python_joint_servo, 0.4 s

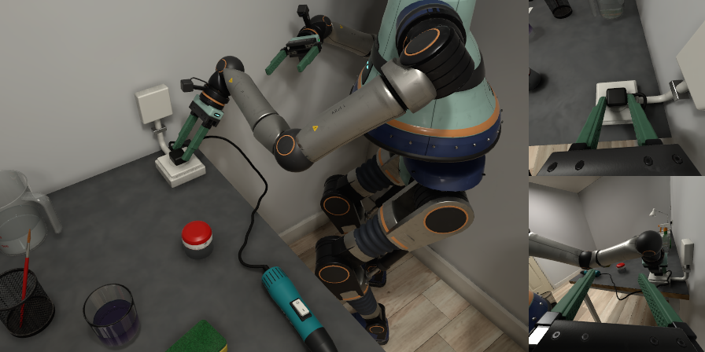R joints -4 29 -17 133 -94 48 -28, 338 -9 213, 29 96 -7, 90 -29 -34, 80. L joints 48 12 -56 82 3 -103 -92, 564 168 61, 46 46 -76, 71 -70 1, 39. Torso joints 301. Camera 220 931 721, 13 -72 -68, -98 -18 0
right.servo_j([-0.066, 0.505, -0.288, 2.325, -1.643, 0.841, -0.491])
right.gripper.move(0.080)
left.servo_j([0.837, 0.207, -0.979, 1.424, 0.055, -1.804, -1.597])
left.gripper.move(0.039)
torso.move(0.301)

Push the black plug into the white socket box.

right.servo_j([-0.067, 0.504, -0.289, 2.323, -1.642, 0.841, -0.495])
left.servo_j([0.837, 0.207, -0.979, 1.421, 0.056, -1.801, -1.597])
left.gripper.move(0.052)
